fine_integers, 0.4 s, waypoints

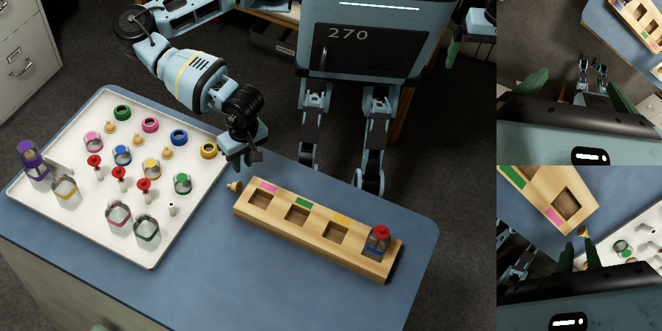R 372 -272 905, 0 -1 -100, 66 -75 1, 22. L 273 207 1197, 0 0 -100, 0 -100 0, 110. Base. Camera 1186 -163 2019, -59 -7 -81, -12 99 0
37173,-27238,90460,29294,11008,-17,2210,27279,20671,119701,31385,-9,44,11000,0,0,0

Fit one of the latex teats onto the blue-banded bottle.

36772,-28580,88286,28747,14287,1900,4610,27275,20653,119670,31413,22,-2,11000,-26,27,-1
